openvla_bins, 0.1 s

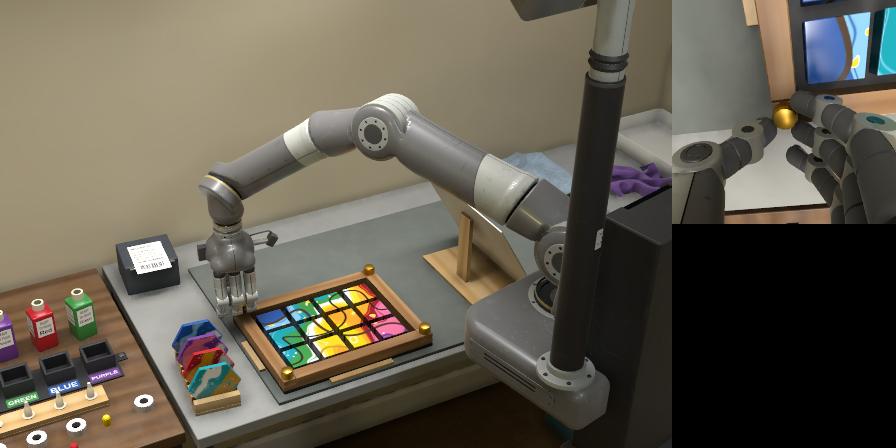R -216 164 2208, 1 85 53, 29 50 -82, 13, tips 0 -19 177, 30 14 179, 0 17 179, -30 14 179. Base. Camera 1363, -1 -85 -52

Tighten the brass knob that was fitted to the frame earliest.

128 128 128 128 129 129 23 128 128 128 128 131 127 128 128 128 128 126 127 128 128 128
